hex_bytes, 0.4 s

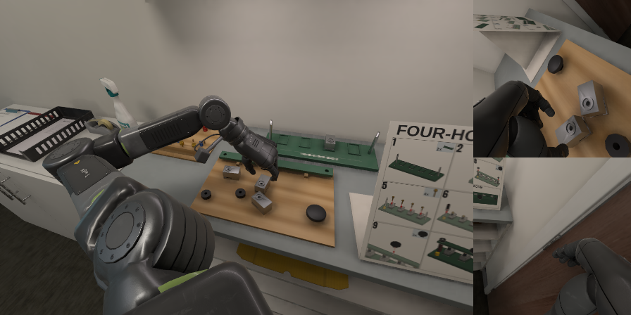R 449 182 -258, 0 100 0, 88 0 47, 96, tips 15 -12 123, 21 106 124, 4 106 125, -13 107 122, -28 104 102. L 42 422 403, 12 97 23, -88 0 47, 27, tips 15 -17 124, 15 -76 125, 6 -43 74, -10 -40 66, -21 -39 59. Base. Head 62 39. Camera 493, -5 66 75, 100 7 0

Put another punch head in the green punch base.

8008008008008008000008008008008008008008008008008008008008008008007EA7F5817800800800B6E800800800800800800800800800800800800800800800800800800800800
